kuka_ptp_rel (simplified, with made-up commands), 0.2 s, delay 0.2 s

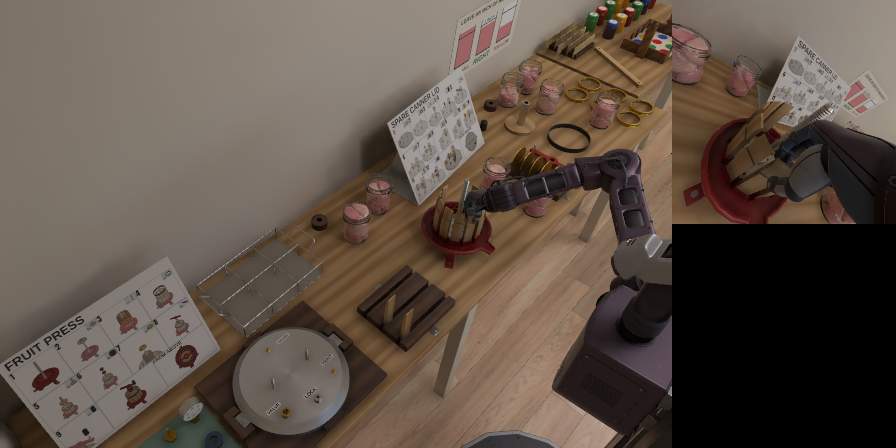R joints 112 60 -130 108 52 -67 97, 524 -326 171, 3 -3 -100, 80 -60 4, 21, tips 13 23 104, 20 56 106, 6 56 105, -8 34 55, -18 33 49. Torso joints 642. Base. Camera 105 755 1331, 44 -51 -74, -76 -65 0

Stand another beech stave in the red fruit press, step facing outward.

PTP_REL {A1 2.22, A2 -2.41, A3 2.20, A4 1.45, A5 3.50, A6 -2.64, A7 -1.54}
GRIP(21.1)
